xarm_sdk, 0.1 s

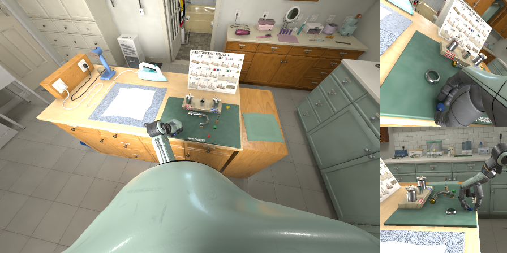R 546 14 32, 0 0 -100, 72 -69 0, 24, tips 20 35 149, 31 78 150, 8 78 150, -13 48 80. Camera 100 -13 762, 55 -10 -83, -18 -98 0
arm.set_servo_cartesian([545.8, 14.0, 32.4, 179.9, 0.1, 46.2])
arm.set_gripper_position(174)
arm.move_thumb(19.5, 35.3, 148.7)
arm.move_index(30.6, 78.0, 149.8)
arm.move_middle(8.4, 78.0, 149.6)
arm.move_ring(-13.4, 48.2, 80.0)

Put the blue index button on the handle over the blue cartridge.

arm.set_servo_cartesian([545.9, 14.0, 29.2, 179.9, 0.0, 46.2])
arm.set_gripper_position(173)
arm.move_thumb(19.4, 35.7, 148.9)
arm.move_index(31.1, 75.8, 150.3)
arm.move_middle(8.4, 76.9, 149.7)
arm.move_ring(-13.4, 48.2, 80.3)
